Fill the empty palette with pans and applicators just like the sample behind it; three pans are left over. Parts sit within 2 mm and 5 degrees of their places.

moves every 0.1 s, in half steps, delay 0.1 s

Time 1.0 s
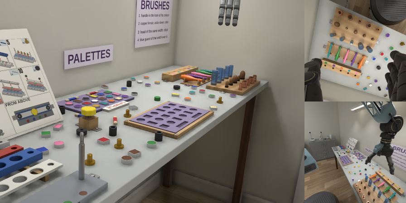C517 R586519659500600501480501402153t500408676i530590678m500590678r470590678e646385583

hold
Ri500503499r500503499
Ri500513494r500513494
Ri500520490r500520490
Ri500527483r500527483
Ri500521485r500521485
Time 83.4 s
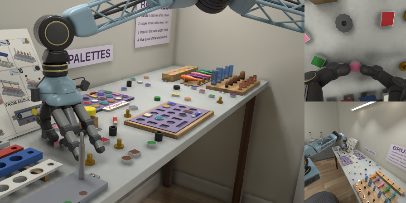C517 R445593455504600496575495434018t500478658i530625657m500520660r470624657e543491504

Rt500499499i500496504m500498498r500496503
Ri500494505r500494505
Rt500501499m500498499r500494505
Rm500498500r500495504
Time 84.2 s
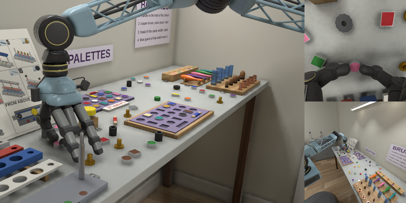C517 R445593455504600496575495434018t500477658i530616664m500519660r470616664e543491504

R500496500
R500490500
R500486500
R508476509
R521462519
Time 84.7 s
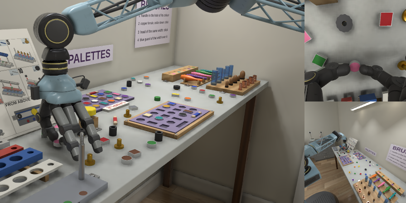C517 R445592455504600496575495434018t500477658i530616664m500519660r470616664e543490504

R538446536500502500500
R554436550
R566436562
R574440568499502499500
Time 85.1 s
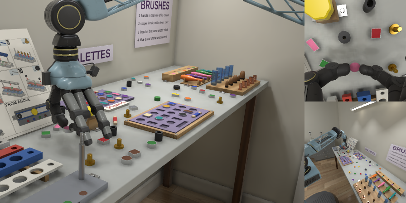C517 R452583461503600497574495433018t500477658i530616664m500519660r470616664e547475513

R578448569
R578458572
R580464573500502497500
R582470576
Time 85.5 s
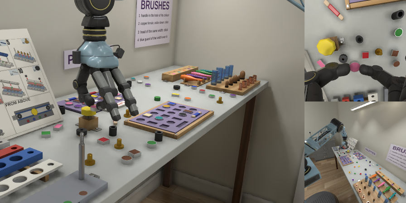C517 R467572475503600496574495432018t500477658i530616664m500519660r470616664e558454527

R582476576
R584482578
R584488575500502497500
R585490576
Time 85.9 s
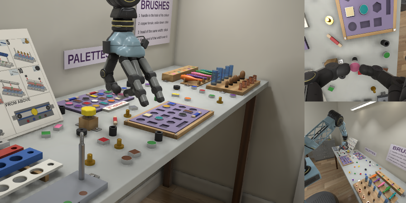C517 R483567490503600496573495432018t500477658i530616664m500519660r470616664e570439538

R585496576
R584502578500502500500
R584506578
R582510576500502497500
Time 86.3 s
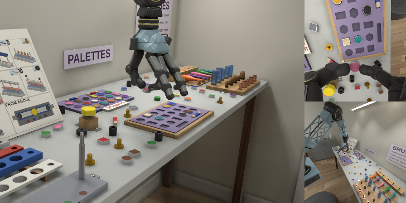C517 R501566505503600496572495431018t500477658i530616664m500519660r470616664e583428547

R582516576500502497500
R581524575
R582530573
R578536572
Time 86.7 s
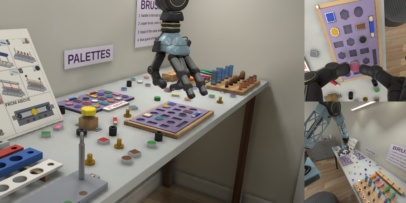C517 R517570520503600496571495430018t500477658i530616664m500519660r470616664e594421553

R575544569501502499500
R573554566
R563556556
R547552543499502499500
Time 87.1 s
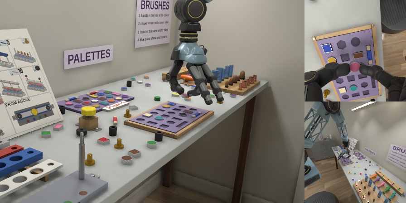C517 R533578534503600496571495429018t500477658i530616664m500519660r470616664e600420559

R528536526
R514518512
hold
R499500499
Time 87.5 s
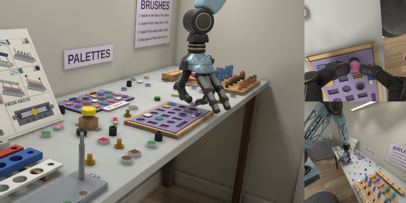C517 R540586541504600495570494429018t500477658i530616664m500519660r470616664e600422563

hold
hold
hold
R500510500
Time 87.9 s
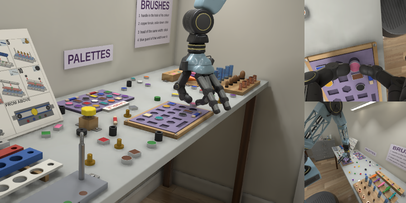C517 R540586540504600496570494429018t500477658i530616664m500519660r470616664e600422563

R500520500
R500522500
R500516503
hold
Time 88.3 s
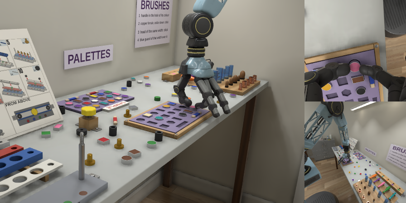C517 R540590540504600496570494429018t500477658i530616664m500519660r470616664e597424563

R500504500
Rt500501500
R500500500m500497498
hold
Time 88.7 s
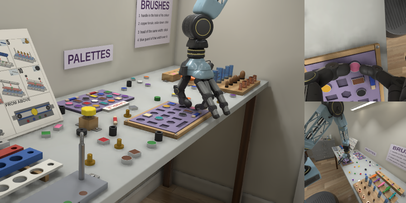C517 R540591541504600496570494429018t500477658i530616664m500519660r470616664e596424563

hold
R500498500m500498499
Rt500501500m500499500
R500496500t500499500m500501500
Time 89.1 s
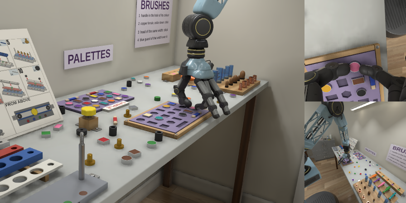C517 R540590541504600496570494429018t500477658i530616664m500518660r470616664e597424563

R500494500
R500488500t500498500m500502500
R499482504t500499500i500504497m500502500r500504497
R491478525500504500500t500497500i500506495m500504500r500506495
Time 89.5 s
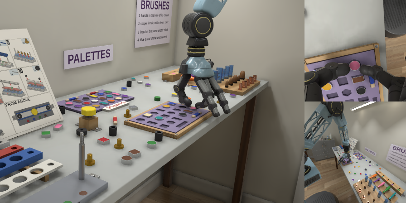C517 R540589541504600496570494429021t500476658i530616664m500520660r470616664e598423563

R482478553499508501500t500498500i500507495m500504500r500506495
R472480583497512503500i500505496r500505496
R466480600497514503500r500503497
R462482610499516504500
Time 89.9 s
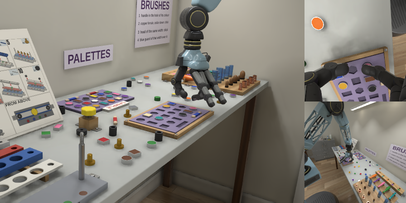C517 R536584553502600494566494425026t500474658i530623658m500524660r470624658e602423568

R460486611499518504500i500504496r500501499
R460490611499518504500i500503497r500503497
R462492610497516503500r500503497
R463494611499516504500r500505496
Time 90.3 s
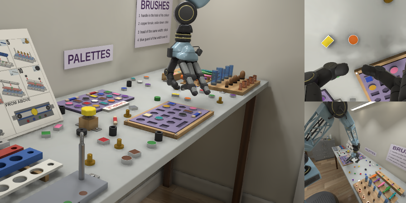C517 R528582575499600493556494418027t500474658i530620661m500524660r470621660e606427579

R462496613499516504500i500503497
R460498611499516504500r500505496
R460500611500516503500i500503497
R462500610501518504500i500503497r500501499
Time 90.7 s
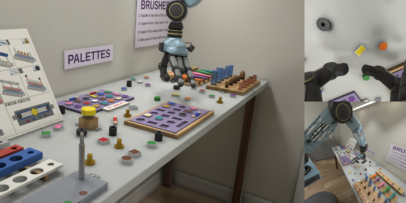C517 R521581598497600491547494412027t500474658i530619662m500524660r470624658e608433589

R462500610500518506500i500503497
R460502611500516506500i500503497
R462506613499516504500
R460506611500516506500i500505496
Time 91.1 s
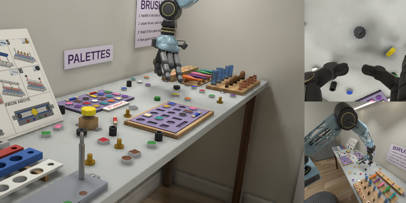C517 R513581620493599491537494407027t500474658i530616665m500524660r470625657e607442598

R462506610500516506500i500506495
R462508610501516504500i500506495
R462512610501518504500i500505496
R460514611501518504500i500505496
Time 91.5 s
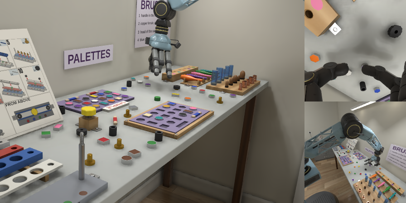C517 R505582643490599491526494404027t500474658i530619662m500524660r470625657e605455606

R462514607500516506500i500504496
R468516590501512504500
R476514568501510504500i500503497
R487508535503506503500i500503497
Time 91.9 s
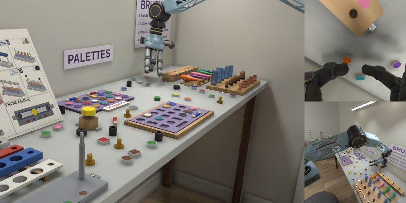C517 R499585663487599491516494402027t500474658i530621661m500524660r470625657e600470613

hold
hold
R499498499i500503497
hold
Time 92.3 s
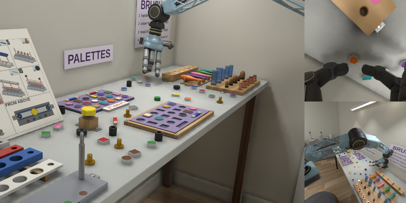C517 R498586666485599492514495401027t500474658i530620661m500524660r470625657e598474613

R500500500i500503497
R500510500i500503497
R500526500500498500500i500503497
R499538501500496500500i500503497
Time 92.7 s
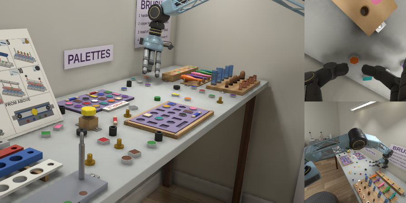C517 R498587666485599493514495401027t500474658i530618663m500524660r470625657e598474613

R500534500i500503497
R500520500
Ri500505496
Ri500506495
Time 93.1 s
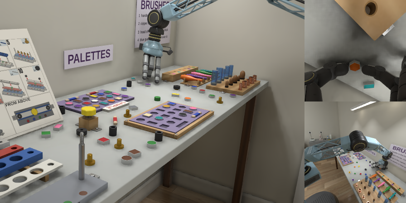C517 R497593666485599492516495401027t500474658i530615665m500524660r470625657e597478614

R500500500t500502500i500509492m500498500
Rt500505500m500495500
hold
Rt500504500m500495500
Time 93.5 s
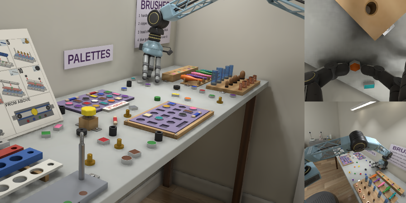C517 R497593666485599493516495401021t500476658i530621661m500521660r470625657e597478614

Rt500503500m500495500
Rt500503500m500495500
Rt500500499i500503497m500498499r500499501
Ri500501499r500497503
